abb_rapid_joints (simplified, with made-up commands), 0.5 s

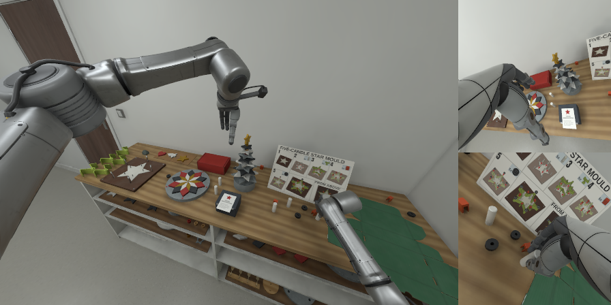R joints 9 32 1 98 14 -74 31, 597 -521 89, 0 0 -100, 90 -43 0, 13, tips 16 35 134, 24 63 135, 7 66 135, -11 59 132. L joints 108 32 -71 76 -105 86 -114, 658 -71 522, 0 0 -100, -100 0 0, 104, tips 9 10 133, 25 -112 135, 6 -113 135, -11 -113 131. Torso joints 877. Base. Head -6 31. Camera 144 -12 758, 85 -8 -52, -10 -100 0
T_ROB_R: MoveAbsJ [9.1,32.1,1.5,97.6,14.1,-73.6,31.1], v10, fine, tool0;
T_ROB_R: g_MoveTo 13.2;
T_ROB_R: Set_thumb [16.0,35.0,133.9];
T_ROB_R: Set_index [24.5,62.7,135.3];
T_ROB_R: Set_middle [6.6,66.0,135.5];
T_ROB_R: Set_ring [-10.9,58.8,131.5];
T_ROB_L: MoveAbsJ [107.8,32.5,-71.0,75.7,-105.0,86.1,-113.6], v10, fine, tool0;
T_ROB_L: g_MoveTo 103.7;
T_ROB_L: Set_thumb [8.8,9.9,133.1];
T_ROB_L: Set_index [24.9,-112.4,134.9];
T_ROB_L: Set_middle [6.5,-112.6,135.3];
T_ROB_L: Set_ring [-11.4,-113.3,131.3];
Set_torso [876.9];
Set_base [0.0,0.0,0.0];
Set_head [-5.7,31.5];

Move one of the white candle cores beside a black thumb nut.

T_ROB_R: MoveAbsJ [24.3,29.2,-4.0,80.1,11.2,-70.7,32.4], v300, fine, tool0;
T_ROB_R: g_MoveTo 0.0;
T_ROB_R: Set_thumb [16.0,47.1,130.9];
T_ROB_R: Set_index [23.5,55.7,133.3];
T_ROB_R: Set_middle [6.6,60.0,133.5];
T_ROB_R: Set_ring [-10.9,59.5,131.5];
T_ROB_L: MoveAbsJ [107.8,32.5,-70.9,75.9,-105.0,86.1,-113.5], v10, fine, tool0;
